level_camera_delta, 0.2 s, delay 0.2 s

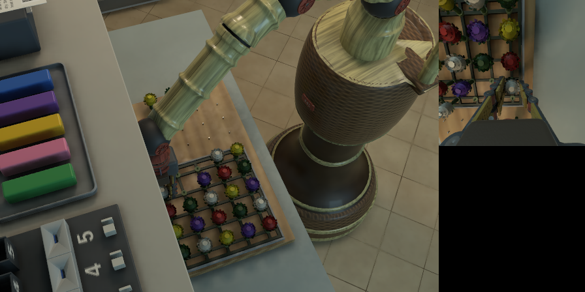R -120 1189 565, 1 100 1, -94 1 -34, 33. Camera 1272, 2 86 51, 100 -2 0

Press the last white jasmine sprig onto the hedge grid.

R500496499500500500492
